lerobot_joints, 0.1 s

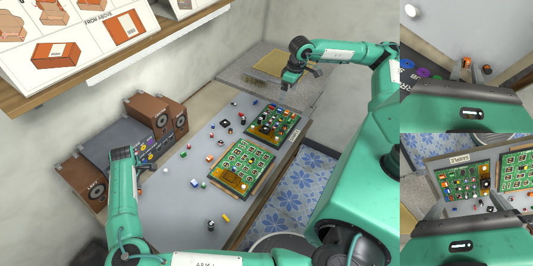R joints 105 79 -89 126 -78 101 -132, 424 -381 237, 1 0 -100, 0 100 0, 110. L joints 86 36 -96 72 -91 81 -115, 715 275 48, 0 1 -100, -50 87 0, 25. Torso joints 646. Base. Camera 199 467 867, 45 -52 -73, -78 -62 -4
{"right_j1.pos": 105.4, "right_j2.pos": 78.9, "right_j3.pos": -89.0, "right_j4.pos": 126.0, "right_j5.pos": -78.2, "right_j6.pos": 100.7, "right_j7.pos": -131.8, "right_grip.pos": 100, "left_j1.pos": 85.6, "left_j2.pos": 36.4, "left_j3.pos": -95.9, "left_j4.pos": 71.9, "left_j5.pos": -91.1, "left_j6.pos": 80.8, "left_j7.pos": -114.5, "left_grip.pos": 23, "t1.pos": 645.6, "forward.pos": 0.0, "left.pos": 0.0, "turn_left.pos": 0.0}

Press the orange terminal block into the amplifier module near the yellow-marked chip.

{"right_j1.pos": 105.4, "right_j2.pos": 78.9, "right_j3.pos": -89.0, "right_j4.pos": 126.0, "right_j5.pos": -78.2, "right_j6.pos": 100.7, "right_j7.pos": -131.8, "right_grip.pos": 100, "left_j1.pos": 84.9, "left_j2.pos": 36.4, "left_j3.pos": -96.1, "left_j4.pos": 71.7, "left_j5.pos": -91.5, "left_j6.pos": 80.1, "left_j7.pos": -114.6, "left_grip.pos": 23, "t1.pos": 645.7, "forward.pos": 0.0, "left.pos": 0.0, "turn_left.pos": 0.0}
